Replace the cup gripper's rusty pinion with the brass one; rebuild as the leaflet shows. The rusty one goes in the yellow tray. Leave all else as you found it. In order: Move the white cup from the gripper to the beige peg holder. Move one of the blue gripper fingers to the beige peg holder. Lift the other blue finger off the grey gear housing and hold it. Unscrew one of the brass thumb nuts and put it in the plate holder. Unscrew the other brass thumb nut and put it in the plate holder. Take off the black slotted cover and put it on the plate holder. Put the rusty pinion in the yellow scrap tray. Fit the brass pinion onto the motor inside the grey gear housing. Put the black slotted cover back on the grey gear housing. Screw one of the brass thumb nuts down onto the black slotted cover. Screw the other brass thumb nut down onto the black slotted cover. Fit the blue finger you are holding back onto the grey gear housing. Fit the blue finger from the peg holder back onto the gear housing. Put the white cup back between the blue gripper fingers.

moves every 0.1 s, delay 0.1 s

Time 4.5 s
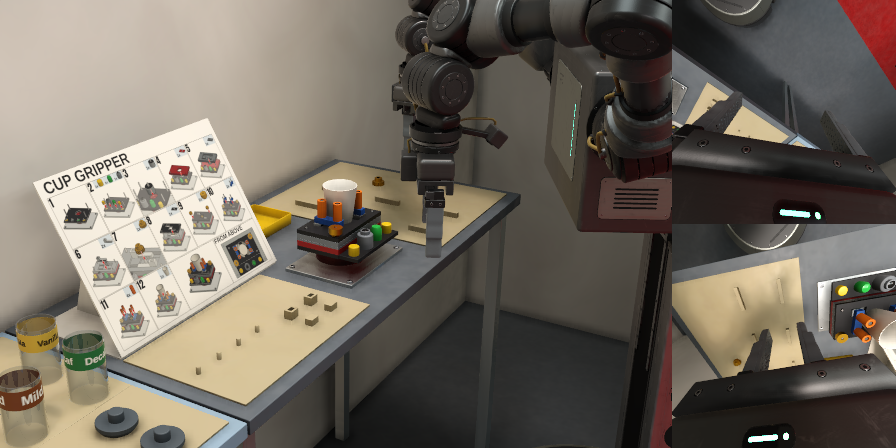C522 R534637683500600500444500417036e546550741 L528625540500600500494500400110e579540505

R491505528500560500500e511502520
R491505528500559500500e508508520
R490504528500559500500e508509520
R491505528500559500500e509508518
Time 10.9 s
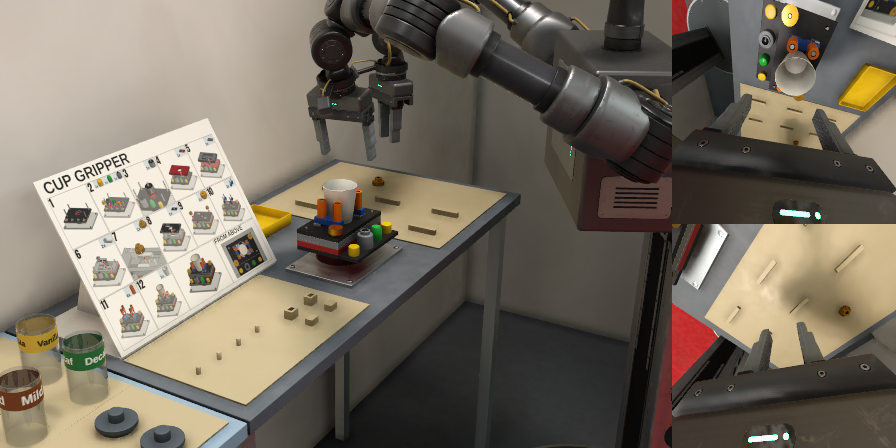C522 R524642711500600500457500590036e557555761 L501632651513598515413504550086e525557585

L491512493488503510500
L494511494491501508500
L497508496
hold
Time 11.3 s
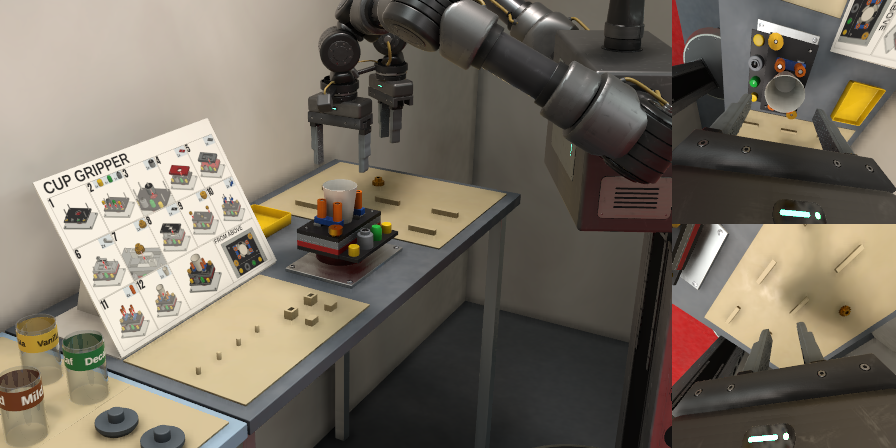C522 R524642712500600500457500590036e557555761 L497636649500600500415500552086e529555595

hold
hold
R500500500
hold
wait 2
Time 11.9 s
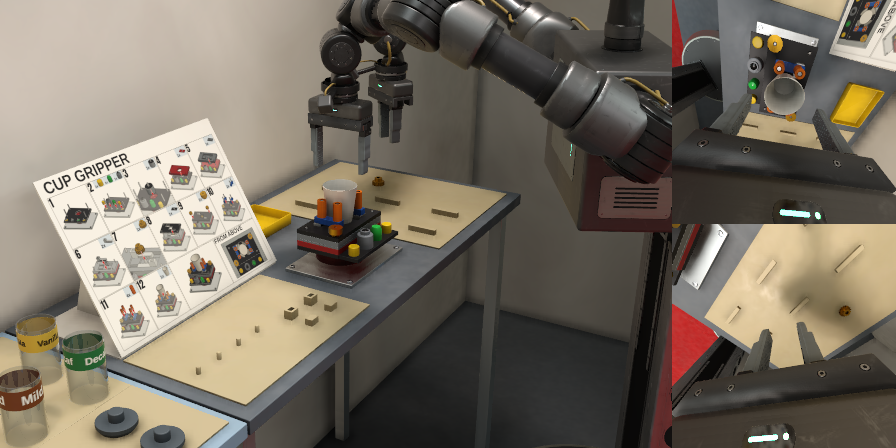C522 R524642711500600500457500590036e557555761 L497637649500600500415500552086e528555595

L500505499
L500512499
L500523499
L500530499
L500527499
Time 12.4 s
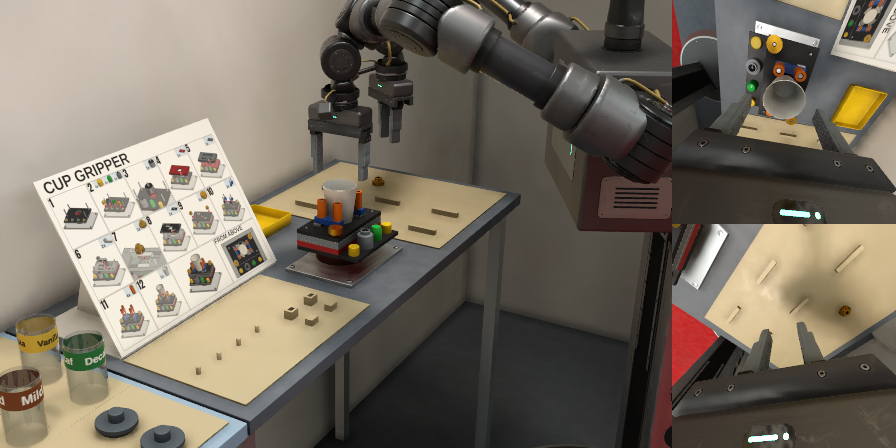C522 R524642711500600500457500590036e557555761 L497641648500600500414500552086e527558595

L500519500
L500509500
hold
hold
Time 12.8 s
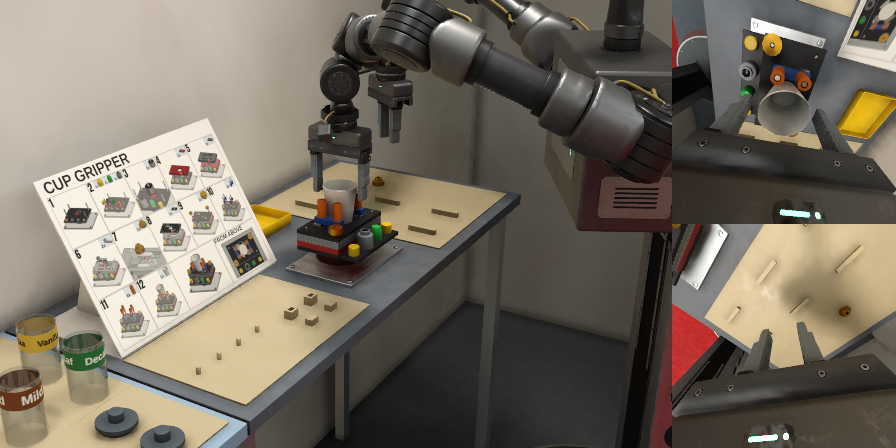C522 R524642711500600500457500590036e557555761 L497650648500600500415500552086e524564595

L500500500500500500475
hold
hold
hold
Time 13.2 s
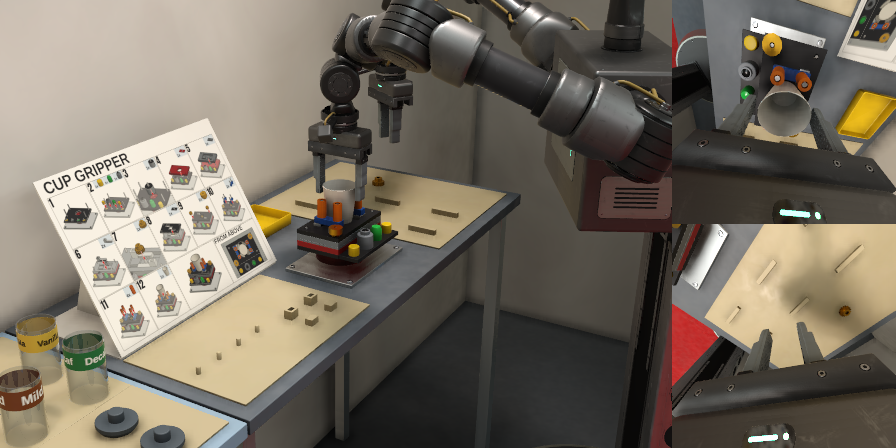C522 R524642711500600500457500590036e557555761 L497650648500600500415500552068e524564595

hold
hold
L500494500
L500487500
L500475500
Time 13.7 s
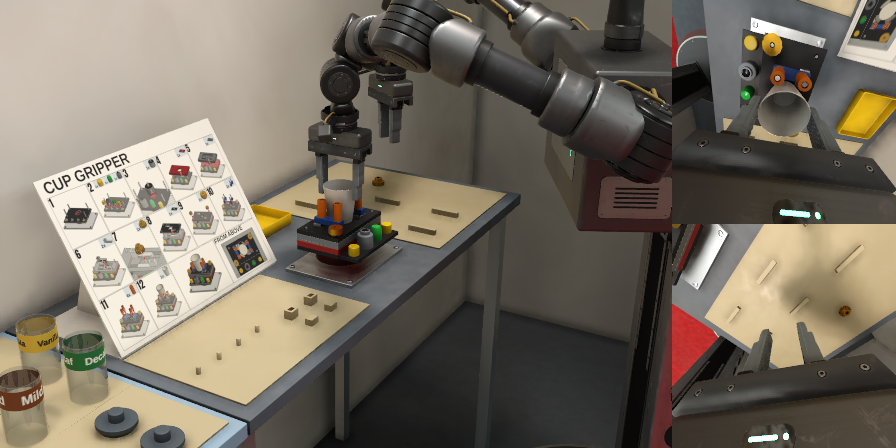C522 R524642711500600500457500590036e557555761 L497649648500600500415500552063e524563595

L501465500e513475502
L500456499e520465504
L499454498e522466505
L495463493
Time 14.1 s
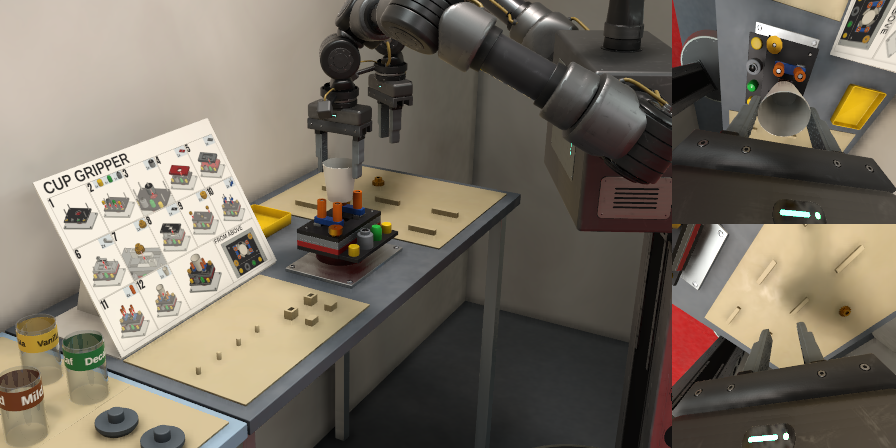C522 R524642711500600500457500590036e557555761 L497637648500600500415500552063e529554595

L490478487
L482498478
L477513472
L473524466
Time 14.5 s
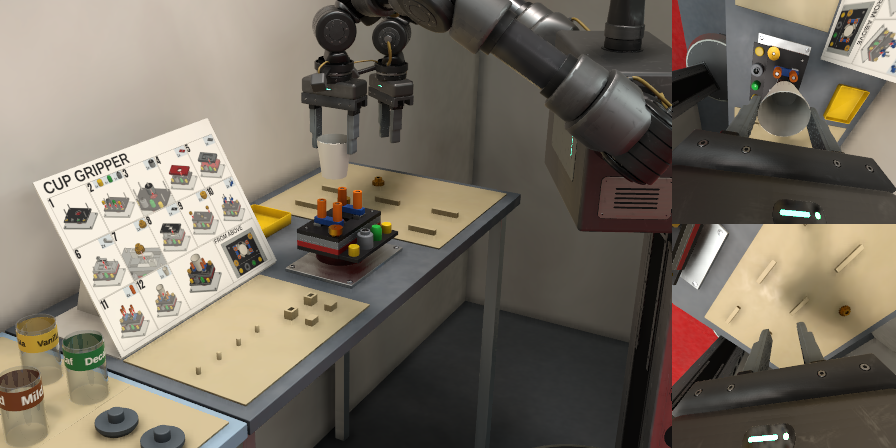C522 R524642712500600500457500590036e557555761 L493627644500600500415500552063e533548594

L471528463
L469530462
L469531462
L469531461
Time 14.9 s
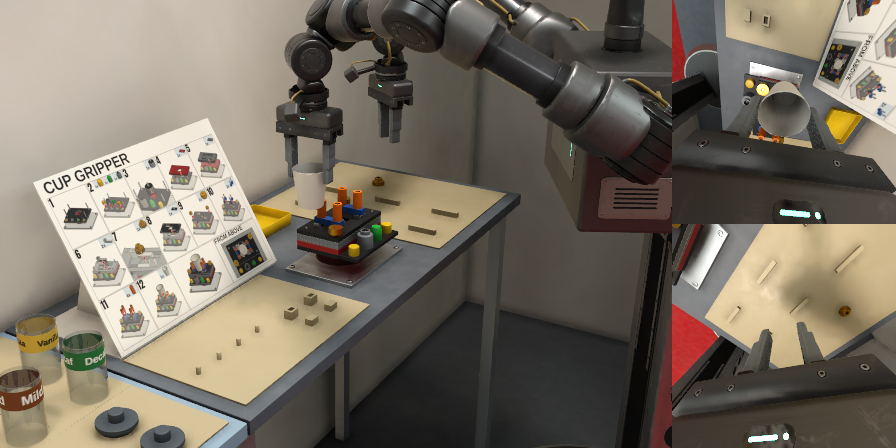C522 R524642711500600500457500590036e557555761 L482637630501600500415501552063e527555586

L470531462
L472534465
L475538470e486534488
L483542480e486538490
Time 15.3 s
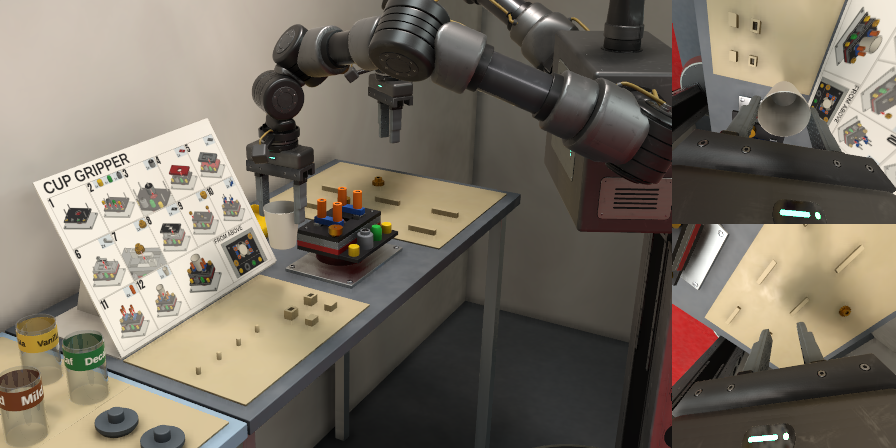C522 R524642711500600500457500590036e557555761 L469652613501600500415501552063e520568579

L491542489
L497532496
L500521499
L501512501
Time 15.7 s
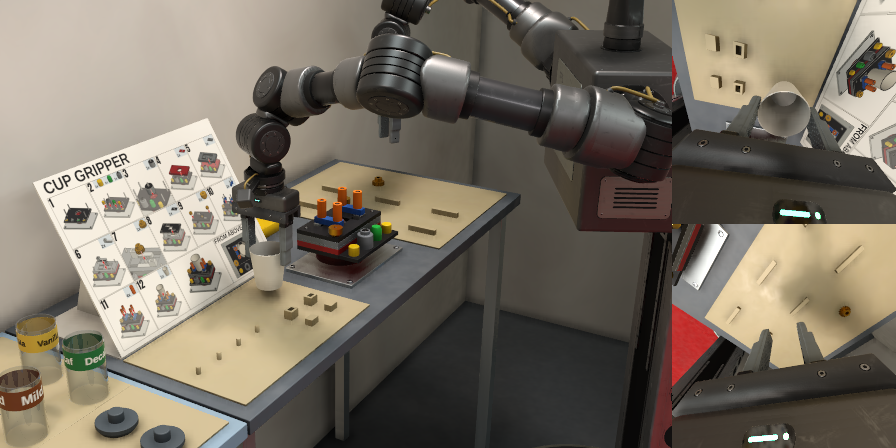C522 R524642711500600500457500590036e557555761 L466666609501600500415501552063e517577577

L501508501
hold
hold
hold
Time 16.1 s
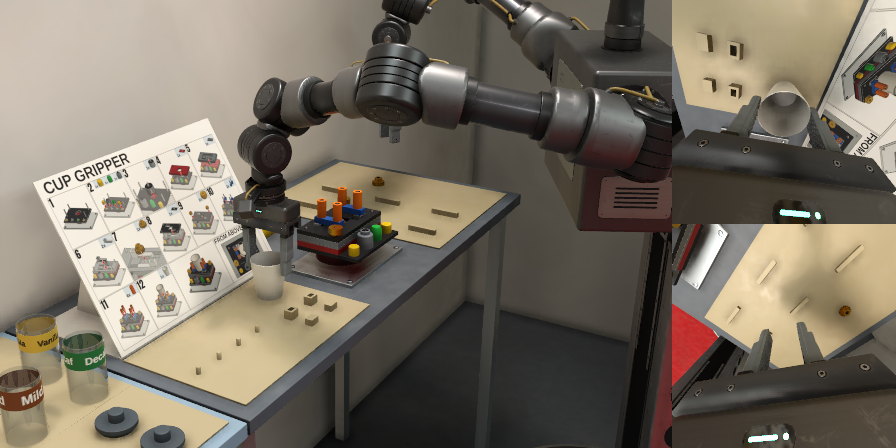C522 R524642711500600500457500590036e557555761 L466669609500600500415500552063e516580577

L500500500500500500513
hold
hold
hold
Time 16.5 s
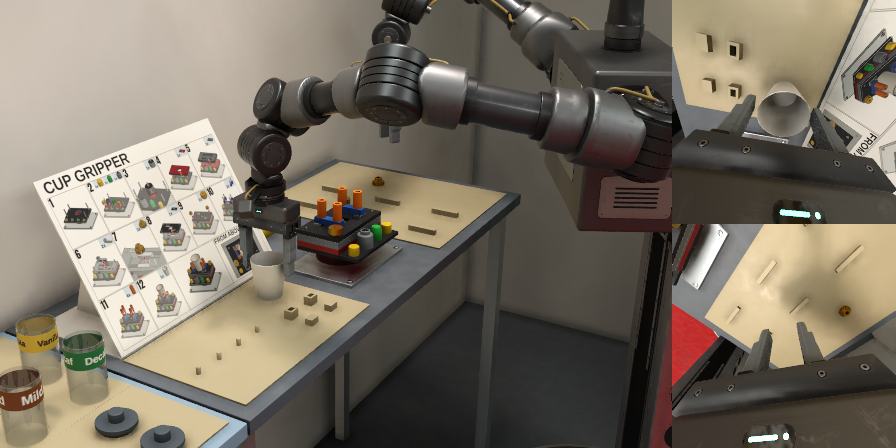C522 R524642711500600500457500590036e557555761 L466669609500600500415500552076e516580577

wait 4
L500497500
L500491500
L500480500
L501467501
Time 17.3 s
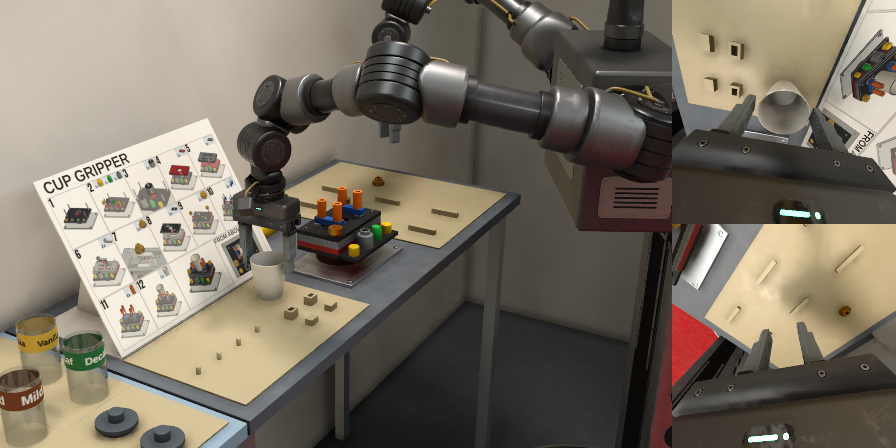C522 R524642711500600500457500590036e557555761 L466667609500600500415500552076e516579577

L506460506500500500496
L513459514
L522466525
L529474535
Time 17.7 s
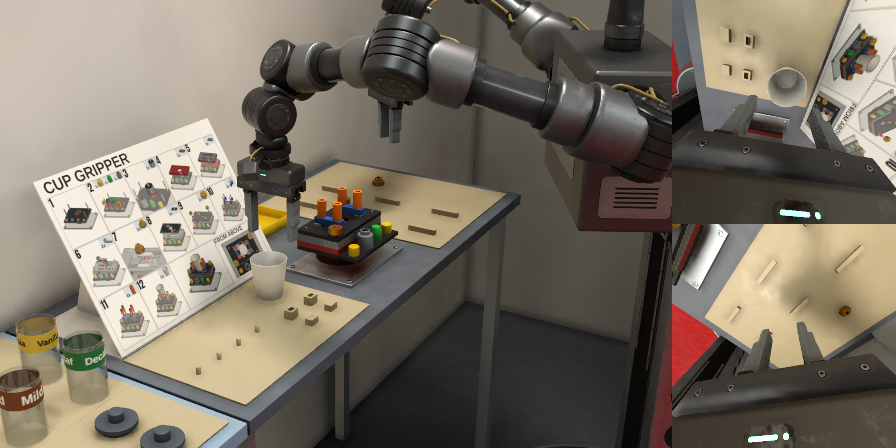C522 R524642711500600500457500590036e557555761 L469652613500600500415500552072e519570578

L535481542
L537484544e509484517
L537487543e511482520
L534491539e511484521
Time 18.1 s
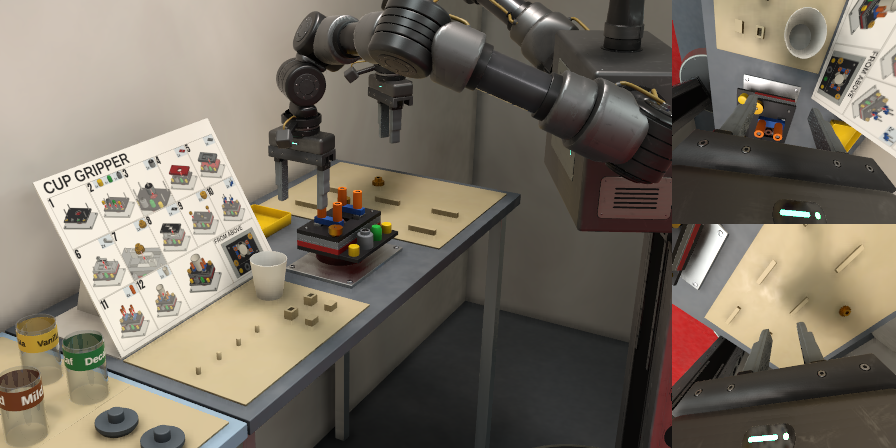C522 R524642711500600500457500590036e557555761 L482645629500600500415500552072e522563582

L527501531
L517515520
L508522510
L503521504
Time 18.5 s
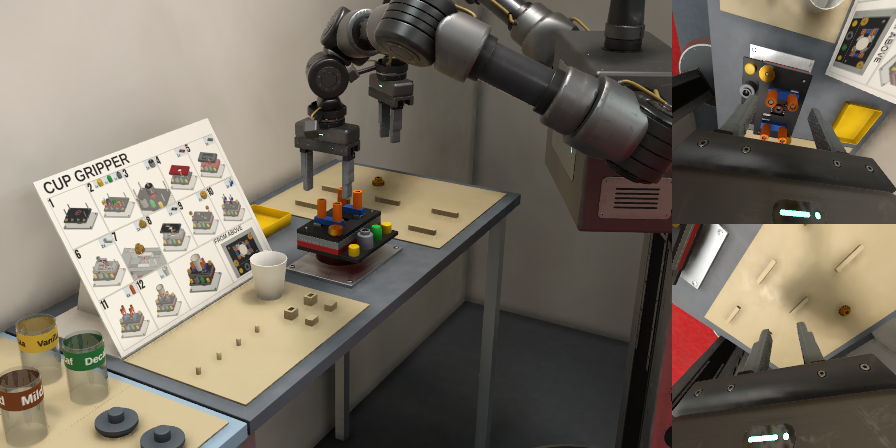C522 R524642712500600500457500590036e557555761 L492647640500600499415500552072e525560589

L501513501
L501506500
hold
hold
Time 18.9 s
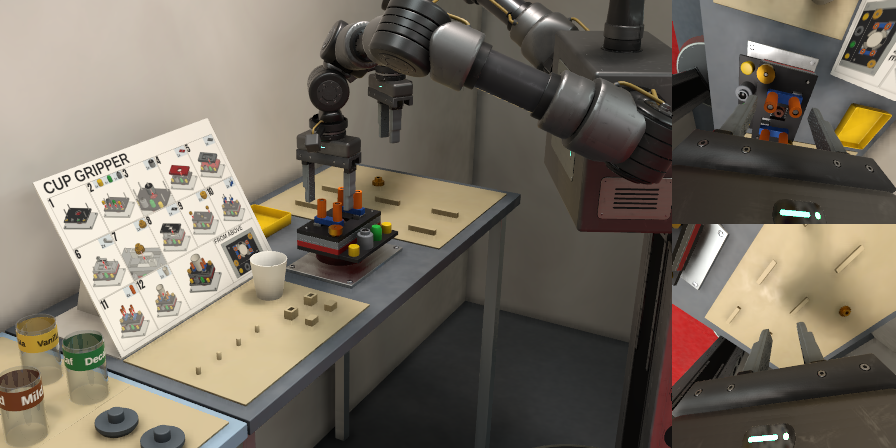C522 R524642711500600500457500590036e557555761 L492651641500600500415500552072e523564590

hold
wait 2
L500503500
L500508500
L499517499
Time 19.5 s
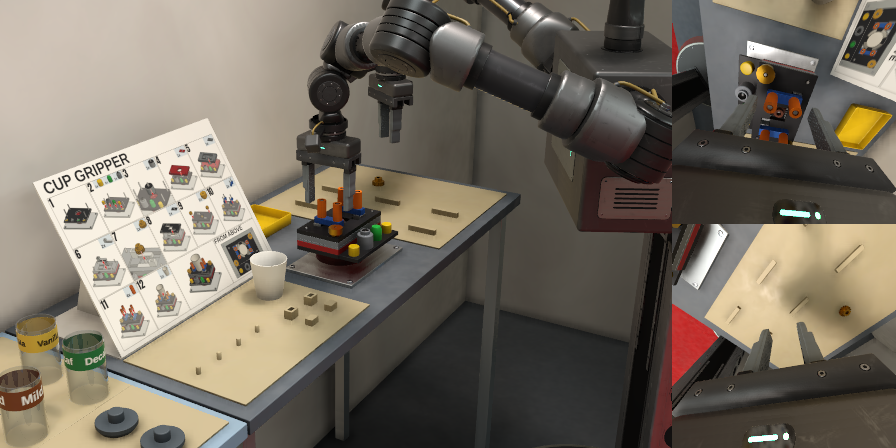C522 R524642711500600500457500590036e557555761 L492652641500600500415500552072e523564589

L499522499
L500520499
L500513500
L501507500
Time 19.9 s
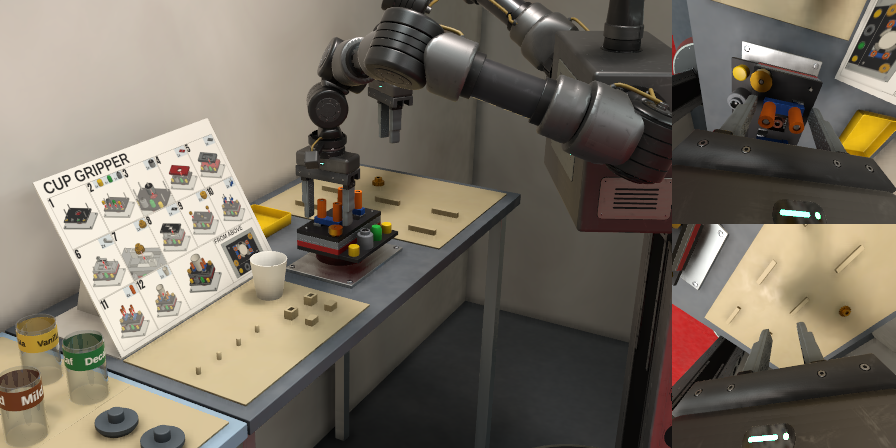C522 R524642711500600500457500590036e557555761 L492660640501600500415501552072e521569590

hold
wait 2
L500500500500501500477
hold
hold
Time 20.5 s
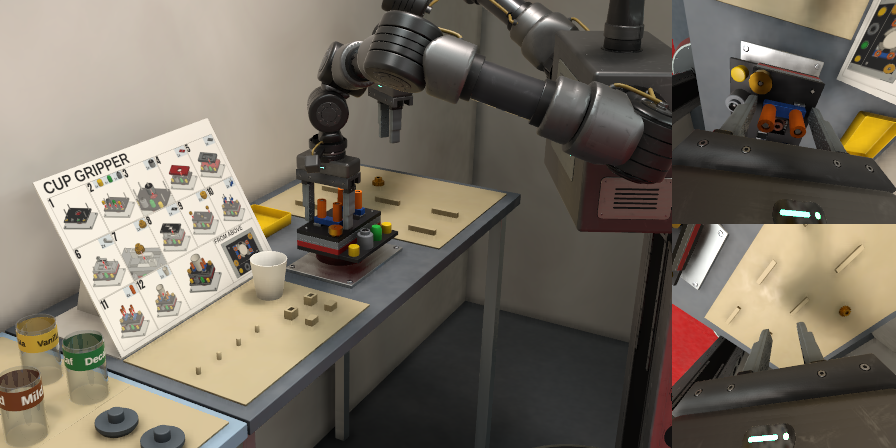C522 R524642711500600500457500590036e557555761 L492661640500600500415500552072e521570590

hold
hold
hold
hold
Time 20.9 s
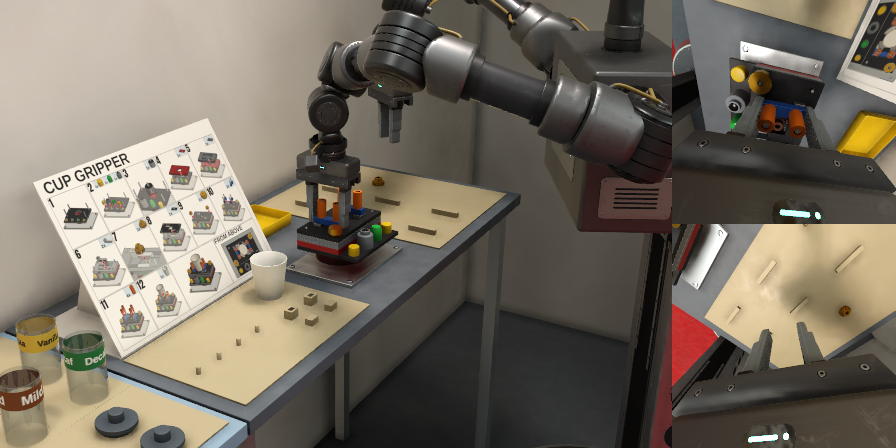C522 R524642711500600500457500590036e557555761 L492661641500600500415500553055e521570590

hold
L500495500
L500489500
L500482499
L500478498
L500477492
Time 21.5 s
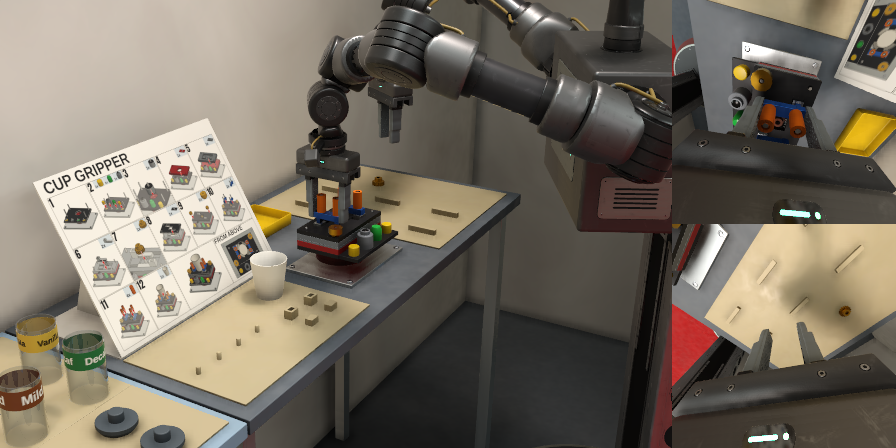C522 R524642711500600500457500590036e557555761 L492657640500600500415500553055e521568589

L499479485
L498490474
L497502465
L496514456e496502462
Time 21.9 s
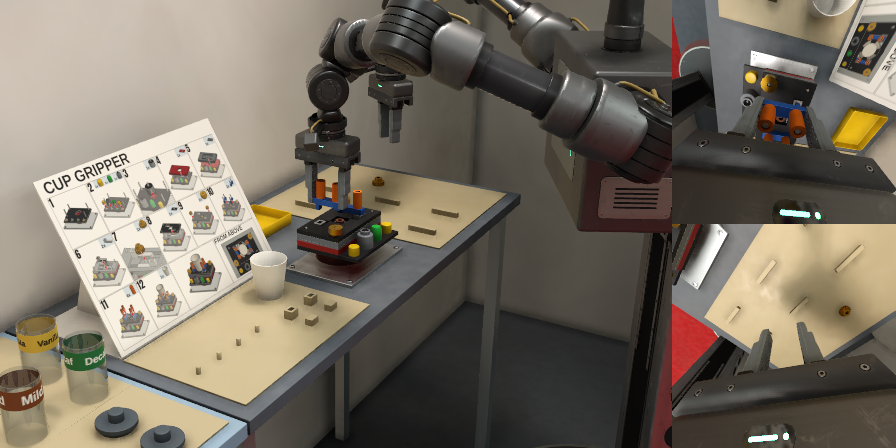C522 R524642712500600500457500590036e557555761 L491650635500600500415500553055e523563584

L495519452
L495521451
L496522450
L496523451
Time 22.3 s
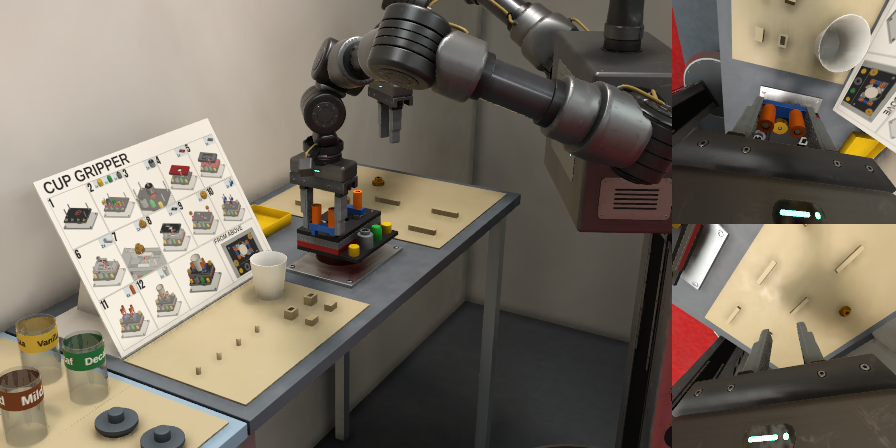C522 R524642711500600500457500590036e557555761 L490656617500600500415500553055e521565568

L497525456
L497527468
L498527481e497515488
L499522493e497511497
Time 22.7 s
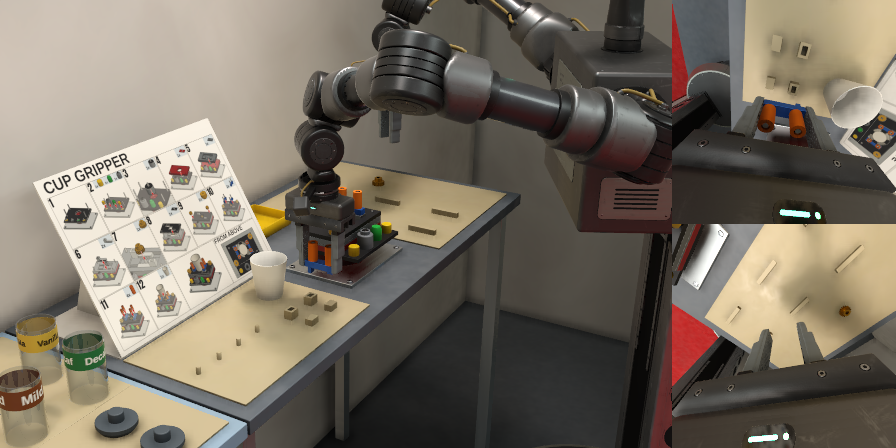C522 R524642711500600500457500590036e557555761 L488666600501600500415500553055e520571554

L500515498
L500508500
hold
L501500500
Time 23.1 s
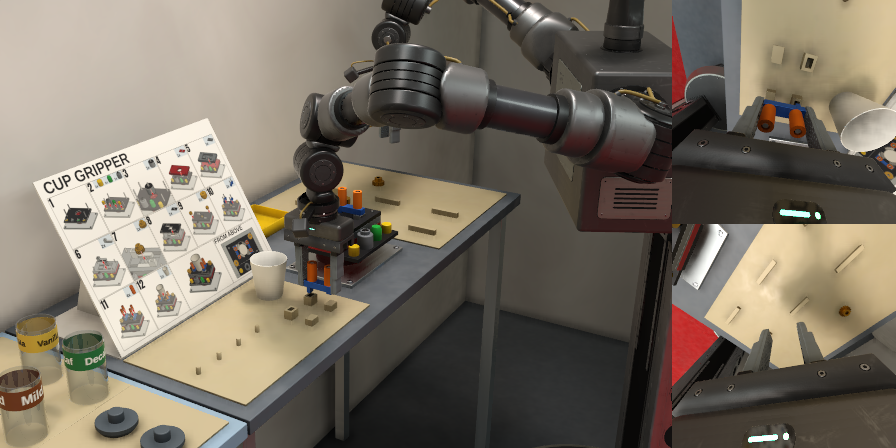C522 R524642711500600500457500590036e557555761 L488673598500600500415501553055e519575553

hold
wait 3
L500500500
L500501500500499501500
L500502500
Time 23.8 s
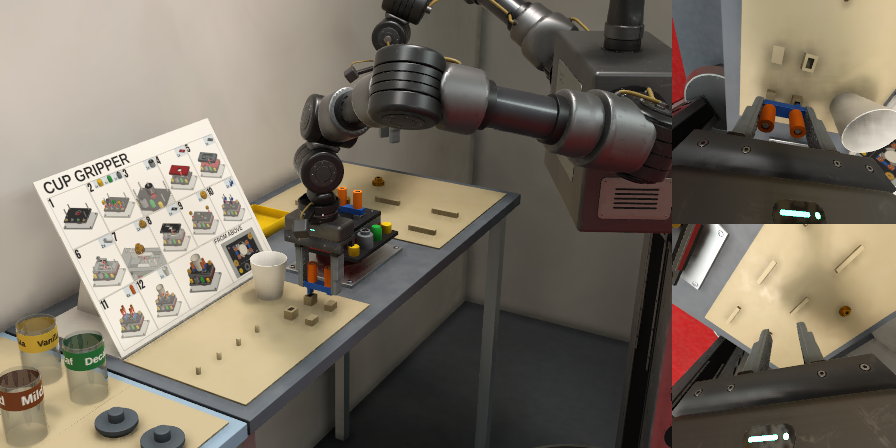C522 R524642711500600500457500590036e557555761 L488673598500600500415500553055e519575553

L500503500
L500504500
L500505500
L500505500
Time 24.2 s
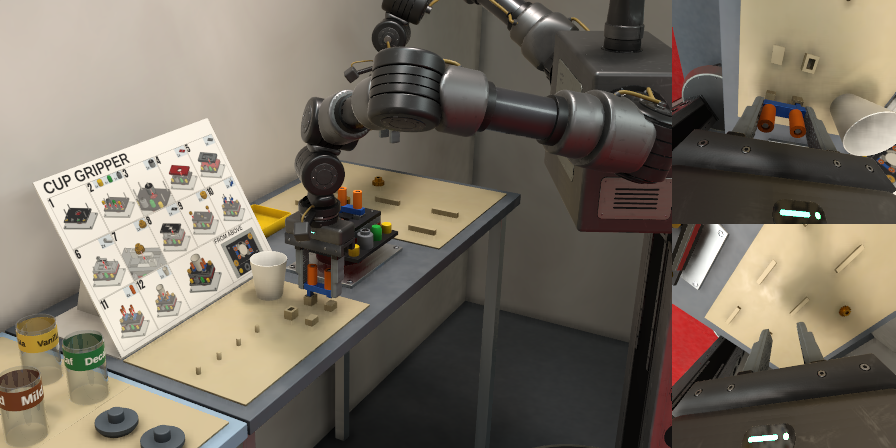C522 R524642711500600500457500590036e557555761 L488675598500600500415500552055e519576553

L500505500
L500505500
L500505500
hold
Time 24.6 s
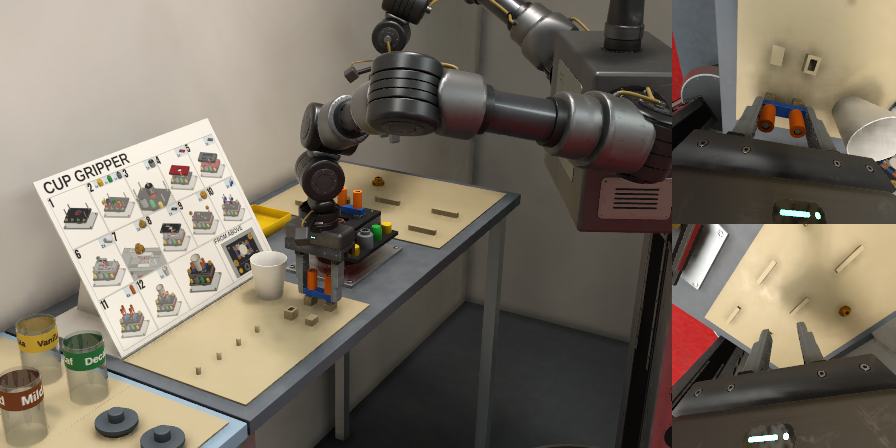C522 R524642711500600500457500590036e557555761 L488677598500600500415500552055e519577553

L500502500
hold
hold
L500501500500500500515
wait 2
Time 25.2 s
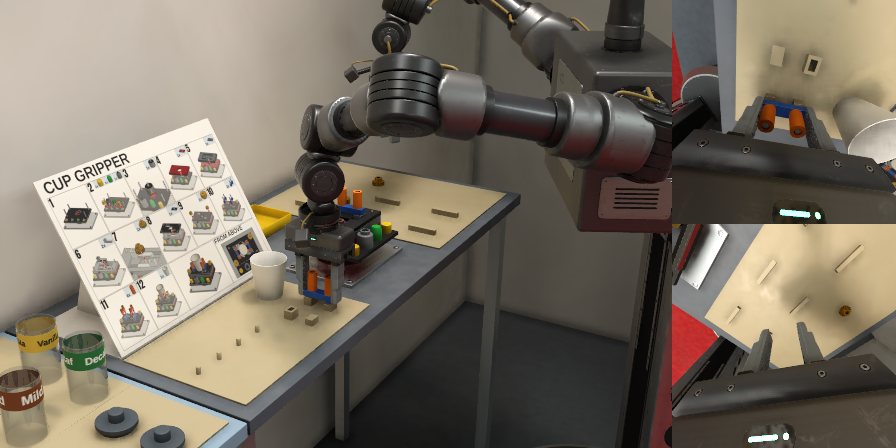C522 R524642711500600500457500590036e557555761 L488677598500600500415500552055e518578554

hold
hold
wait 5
L501497500
L501491500
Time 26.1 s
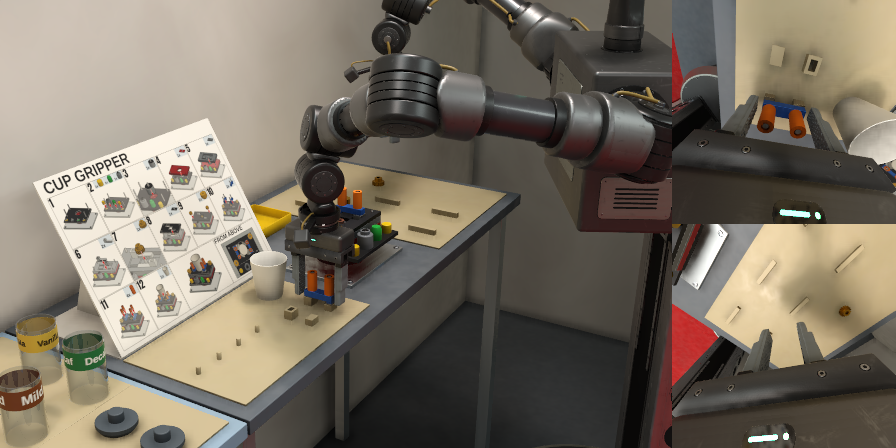C522 R524642711500600500457500590036e557555761 L488678598500600500415500552070e518578554

L500481500
L500469500
L501460504
L503456511e509470507
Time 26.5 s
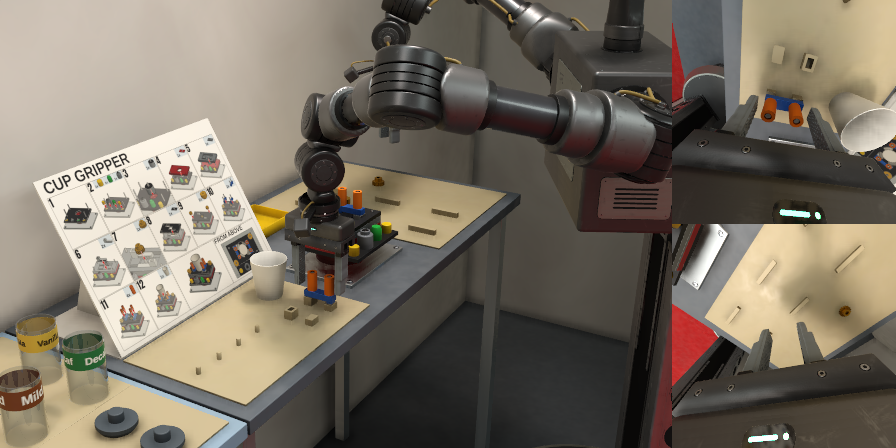C522 R524642711500600500457500590036e557555761 L488671598500600500415500552070e520574553

L506462524500500499503
L510471539
L512480549
L513484553
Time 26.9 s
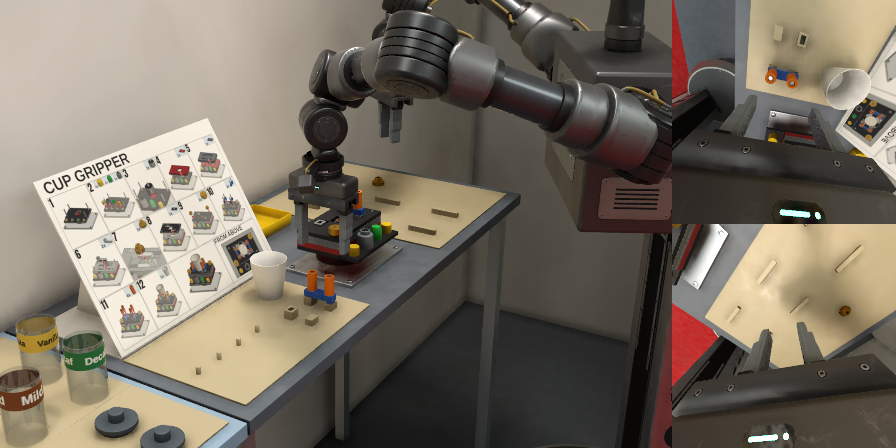C522 R524642711500600500457500590036e557555761 L491655609500600500415500552073e522563562

L514485554
L514486554e504491545
L514486555
L514486555
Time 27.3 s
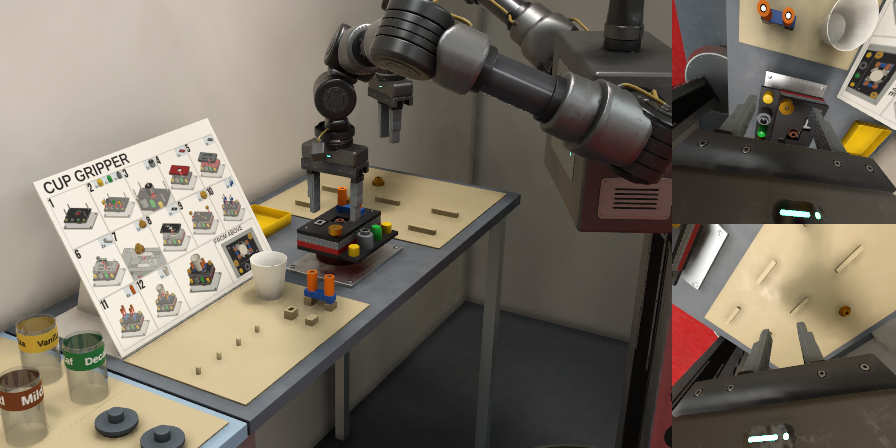C522 R524642711500600500457500590036e557555761 L495650628500600500415500552073e522561576

L513488552
L512491549
L510499538
L507510525
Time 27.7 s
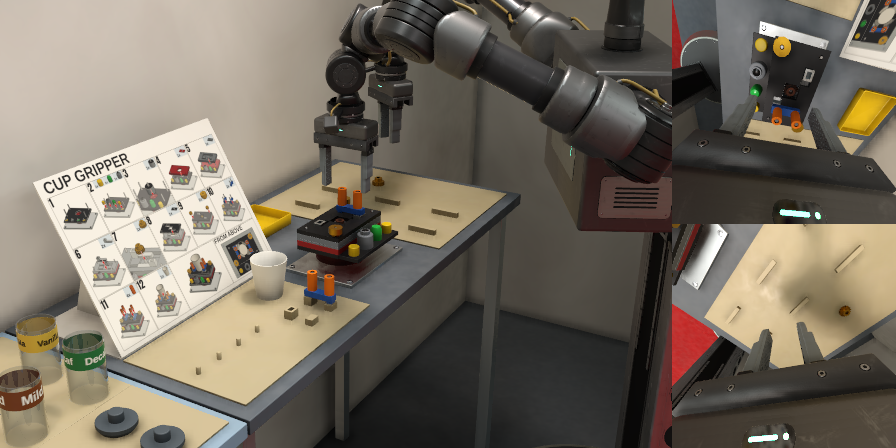C522 R524642711500600500457500590036e557555761 L500645649500600500415500552073e526560594

L503516512
L500517504
L500512500
hold
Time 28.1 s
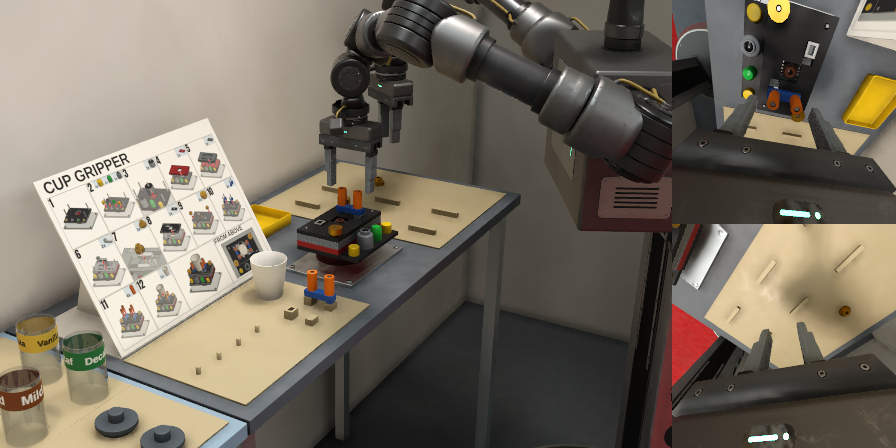C522 R524642711500600500457500590036e557555761 L502650656500600500415500552073e526564601

hold
hold
hold
hold
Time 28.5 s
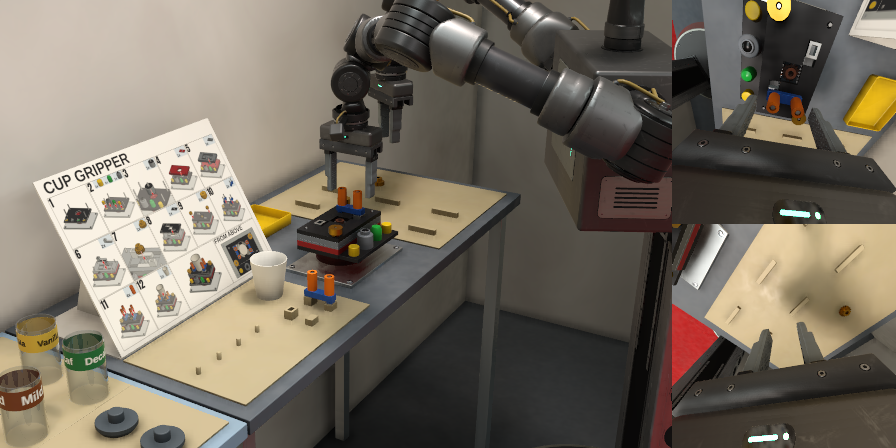C522 R524642711500600500457500590036e557555761 L502651656500600500415500552073e526565601

hold
L500504500
L500509500
L500517500
L500522500
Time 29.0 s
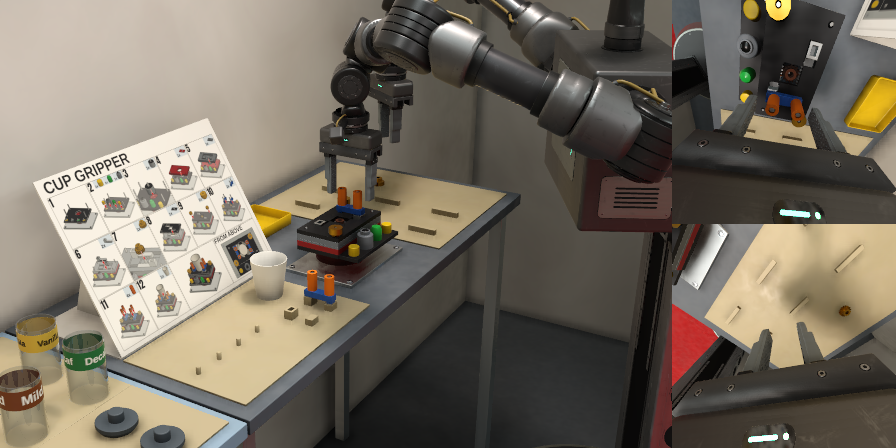C522 R524642711500600500457500590036e557555761 L502653656500600500415500552073e525566601

L500520500
L501514500e498507500
Le500501500
hold
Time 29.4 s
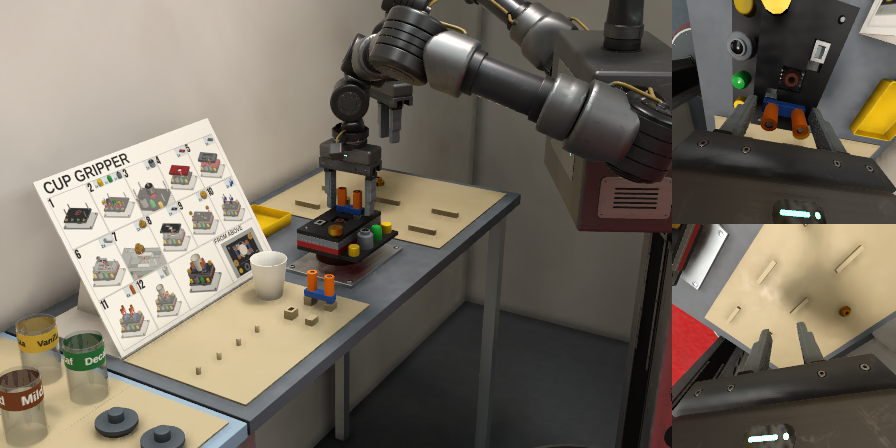C522 R524642711500600500457500590036e557555761 L502661656500600500415500552073e524570601

L500500500
hold
L500500500500500500476
hold
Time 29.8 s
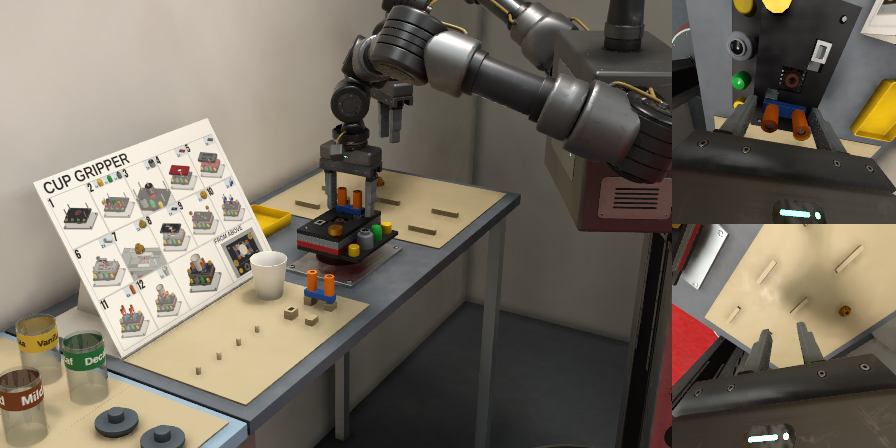C522 R524642711500600500457500590036e557555761 L502661656500600500415500552073e524570602

hold
L500500500
hold
hold
hold
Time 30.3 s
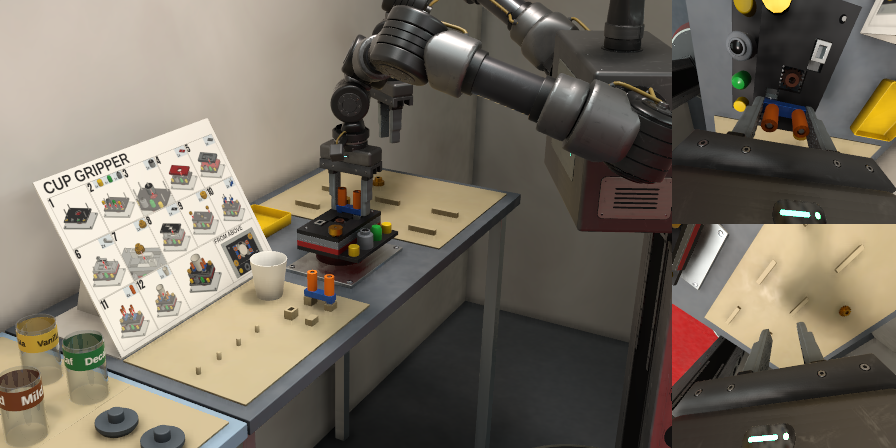C522 R524642711500600500457500590036e557555761 L502661656500600500415500552055e524570602

hold
L500495499
L500490499
L500482500
R500500499 L500477499
R498500496500499500500 L498472496
